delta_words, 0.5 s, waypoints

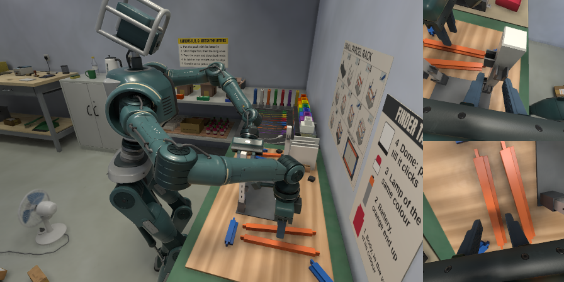R 194 558 523, 0 100 0, 29 0 96, 41. L 100 474 697, -21 71 -67, -96 0 30, 33. Base. Camera 645, -1 45 89, 100 3 0

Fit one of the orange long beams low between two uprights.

R down 10 ccw 1 L left 36 up 6 away 68 tipaway 2 cw 11 tipright 6 open 8 B500500500
